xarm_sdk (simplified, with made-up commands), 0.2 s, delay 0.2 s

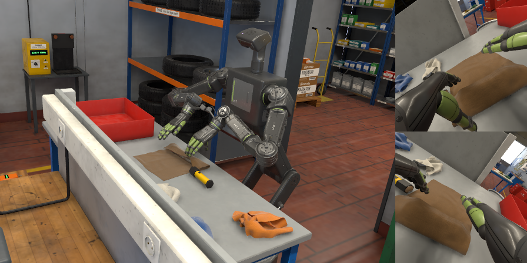R 408 -76 922, 4 18 -98, 99 9 6, 29, tips 55 104 75, 27 143 97, 5 153 102, -18 145 98, -40 123 85. L 391 71 923, 6 -17 -98, -100 -8 -5, 96, tips 17 12 123, 21 -106 124, 4 -106 125, -12 -107 122, -29 -105 102. Base. Camera 1341 1493 1670, -52 -78 -36, -85 53 8
right.set_servo_cartesian([408.2, -76.2, 922.1, 176.5, -10.3, 96.1])
right.set_gripper_position(260)
right.move_thumb(55.4, 103.8, 74.7)
right.move_index(26.9, 143.4, 96.8)
right.move_middle(4.6, 153.0, 102.0)
right.move_ring(-17.7, 144.7, 97.9)
right.move_little(-39.7, 122.6, 85.3)
left.set_servo_cartesian([391.2, 71.1, 922.7, -177.2, -10.2, -85.8])
left.set_gripper_position(850)
left.move_thumb(16.5, 12.3, 123.1)
left.move_index(21.1, -105.8, 124.2)
left.move_middle(4.5, -106.4, 124.8)
left.move_ring(-12.4, -106.9, 121.7)
left.move_little(-28.7, -105.0, 101.9)
base.move(0.0, 0.0, 0.0)

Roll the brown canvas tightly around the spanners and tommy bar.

right.set_servo_cartesian([408.2, -76.1, 922.1, 176.5, -10.3, 96.1])
right.set_gripper_position(724)
right.move_thumb(38.2, 4.9, 123.6)
right.move_index(21.2, 108.4, 123.2)
right.move_middle(3.5, 116.1, 123.5)
right.move_ring(-13.2, 117.4, 117.9)
right.move_little(-31.5, 110.4, 97.6)
left.set_servo_cartesian([391.0, 71.0, 922.8, -177.2, -10.2, -85.8])
left.move_thumb(15.1, 12.4, 123.2)
left.move_index(21.1, -105.7, 124.5)
left.move_middle(4.4, -106.3, 124.8)
left.move_ring(-12.3, -107.0, 121.4)
left.move_little(-28.3, -104.4, 102.0)
